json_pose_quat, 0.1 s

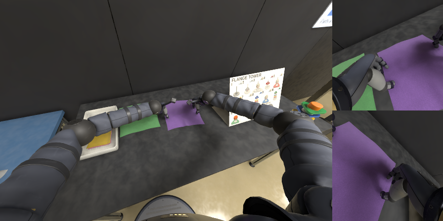R 649 -296 15, -1 -9 -100, 100 5 -2, 27, tips 15 17 124, 15 76 125, 6 43 74, -10 40 66, -21 39 59. L 638 -90 15, 0 -37 -93, -100 -5 2, 27, tips 15 -17 124, 15 -76 125, 6 -43 74, -10 -40 66, -22 -39 60. Base. Head -8 46. Camera 128 -11 581, 69 -10 -72, -14 -99 0
{"right": {"position": [0.649, -0.296, 0.015], "rotation": [0.027, 0.690, 0.723, -0.036], "gripper": 0.027, "thumb": [0.015, 0.017, 0.124], "index": [0.015, 0.076, 0.125], "middle": [0.006, 0.043, 0.074], "ring": [-0.010, 0.040, 0.066], "little": [-0.021, 0.039, 0.059]}, "left": {"position": [0.638, -0.090, 0.015], "rotation": [0.137, 0.712, -0.676, 0.131], "gripper": 0.027, "thumb": [0.015, -0.017, 0.124], "index": [0.015, -0.076, 0.125], "middle": [0.006, -0.043, 0.074], "ring": [-0.010, -0.040, 0.066], "little": [-0.022, -0.039, 0.060]}, "base": [0.000, 0.000, 0.000], "head": [-0.141, 0.802]}

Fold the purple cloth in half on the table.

{"right": {"position": [0.649, -0.297, 0.011], "rotation": [0.024, 0.689, 0.723, -0.039], "thumb": [0.015, 0.020, 0.124], "index": [0.015, 0.074, 0.126]}, "left": {"position": [0.638, -0.090, 0.011], "rotation": [0.140, 0.712, -0.676, 0.128], "thumb": [0.015, -0.020, 0.124], "index": [0.015, -0.075, 0.126], "little": [-0.021, -0.039, 0.059]}}
